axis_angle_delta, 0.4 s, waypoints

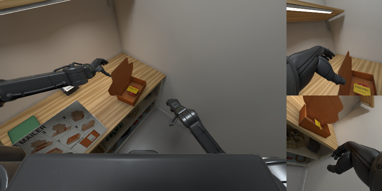R 414 -176 1018, 28 -10 -95, 90 38 23, 26, tips 13 20 104, 17 59 105, 4 58 105, -10 59 102, -23 61 92. L 558 208 1219, 42 -42 -80, -90 -29 -32, 73, tips 12 4 105, 18 -82 105, 4 -82 105, -11 -82 102, -23 -82 89. Base. Head 0 56. Camera 121 1 1590, 56 0 -83, 0 -100 0

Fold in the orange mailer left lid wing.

right position: 0.1 -0.1 -0.1; rotation: 0.55 0.83 0.09 0.1; gripper: 2.6; thumb: 0.0 -0.1 0.0; index: 0.0 0.0 0.0; middle: 0.0 0.0 0.0; little: 0.0 0.0 0.0
left position: 0.1 -0.1 0.0; gripper: 7.4; index: 0.0 0.0 0.0; middle: 0.0 0.0 0.0; ring: 0.0 0.0 0.0; little: 0.0 -0.1 -0.1
base: 8.4 -8.5 14.3
